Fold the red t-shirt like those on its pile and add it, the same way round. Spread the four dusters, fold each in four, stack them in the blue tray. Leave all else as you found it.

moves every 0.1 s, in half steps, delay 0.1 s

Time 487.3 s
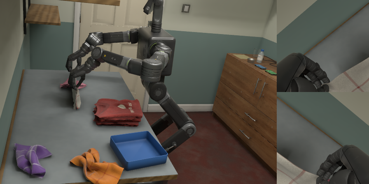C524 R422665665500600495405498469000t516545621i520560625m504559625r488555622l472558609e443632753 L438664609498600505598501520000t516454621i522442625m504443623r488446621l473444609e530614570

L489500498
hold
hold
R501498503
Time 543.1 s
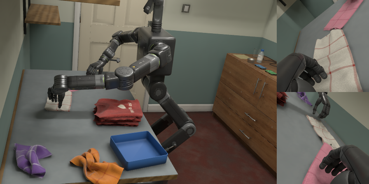C524 R450692712482593469454464419048t515515624i521578625m503578626r488579622l473581609e481642823 L417688603493598516540518410038t515480625i521427625m504427625r488426622l472424609e501635587

R494502510503504499500
R490500508504506498500
R490500508504506498500
R490502508504504498500
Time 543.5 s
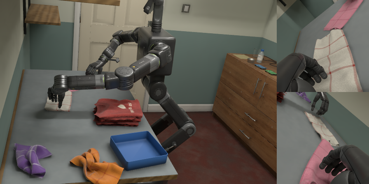C524 R448692714483594471451467419048t515515624i521578625m503578626r488579622l473581609e481641824 L417688603493598516540518410038t515480625i521427625m504427625r488426622l472424609e501635587

R492502509504504498500
R490500508504506498500
R490500508504506498500
R490500508503504499500
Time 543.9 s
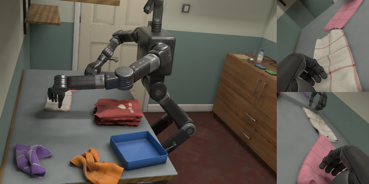C524 R446693715484595474448469420048t515515624i521578625m503578626r488579622l473581609e480641824 L417688603493598516540518410038t515480625i521427625m504427625r488426622l472424609e501635587

R490500508503504499500
R488500509503506499500t499500500
R489500507503506499500
R494498506
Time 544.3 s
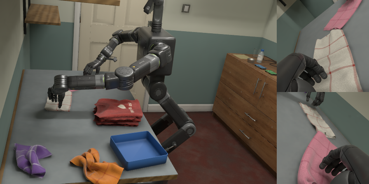C524 R444693717484596476445471422047t516516624i521578625m503578626r488579622l473581609e480640824 L417688603493598516540518410038t515480625i521427625m504427625r488426622l472424609e501635587

R498498503t498499500
hold
Rt498499500
hold
R505500499500498500500
R510500494
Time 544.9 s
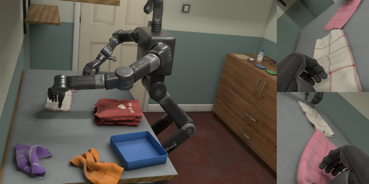C524 R443693717484596477444472422047t515516624i521578625m503578626r488579622l473581609e480640824 L417688603493598516540518410038t515480625i521427625m504427625r488426622l472424609e501635587

R515498490500496500500
R516498489
R516498489499496502500t501498501
R517500491499496502500
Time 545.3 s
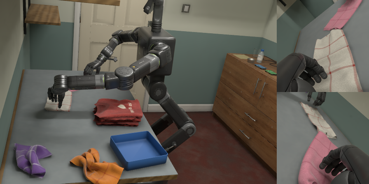C524 R446693715484596477446472421048t513515624i521578625m503578626r488579622l473581609e479641823 L417688603493598516540518410038t515480625i521427625m504427625r488426622l472424609e501635587

R517498491497496501500t502500500
R517498491
R515498490
R515498490499498502500
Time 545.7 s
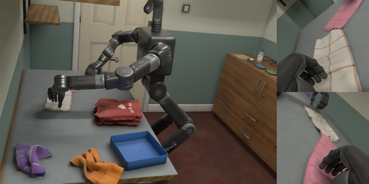C524 R448693714484596475448471420048t515515625i521578625m503578626r488579622l473581609e479642822 L417688603493598516540518410038t515480625i521427625m504427625r488426622l472424609e501635587

R515496490
R517496491499498502500
R512492495
R507488500
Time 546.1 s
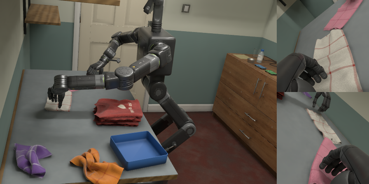C524 R451693711484595475449470419048t515515624i521578625m503578626r488579622l473581609e479644821 L417688603493598516540518410038t515480625i521427625m504427625r488426622l472424609e501635587

R502486508
R503488518
R505492524
R508494526
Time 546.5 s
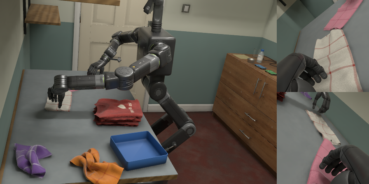C524 R452691713484595475449470419048t515515624i521578625m503578626r488579622l473581609e480642823 L417688602493598516540518410038t515480625i521427625m504427625r488426622l472424609e501635587

R508496526
R508496526
R506496522
hold
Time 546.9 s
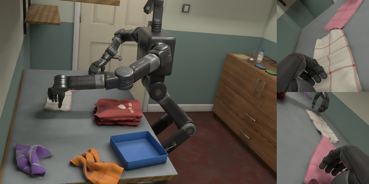C524 R453690718484595475449470419048t515515624i521578625m503578626r488579622l473581609e484638827 L417688603493598516540518410038t515480625i521427625m504427625r488426622l472424609e501635587

hold
hold
R501502498501500498500t500503500i500497500m501497500r500497500l500499500
R501504498504502498500t500505500i500495500m501494500r500495500l500496500
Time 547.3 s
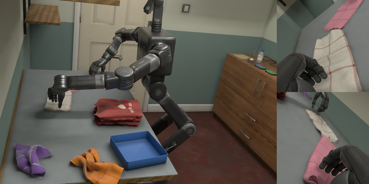C524 R453690719484595475449470419047t515515624i521577625m504578626r488578622l473581609e485637828 L417688603493598516540518410038t515480625i521427625m504427625r488426622l472424609e501635587

R498506499506502497500t500505500
R498506499508504495500t500501500i501500500m500499500r500497500l500496500
R499508497509504493500t500505499i500498499m500499499r500498500l500497500
R498508496509504493500t500501500i500499500m500499500l500499500
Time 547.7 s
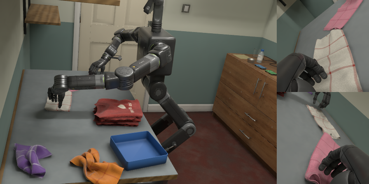C524 R453692719487597480446476419039t515520624i521574625m504573625r488573622l472576609e483639826 L417688603493598516540518410038t515480625i521427625m504427625r488426622l472424609e501635587

R498506496508504495500t500503500i500498500m500498500l500499500
R498506496508504495500t500507499i500496500m500497500e480504483
R497506494508504495500t499500500i500500501m499500500
R494506494508504495500t500498500i500501500m500501500
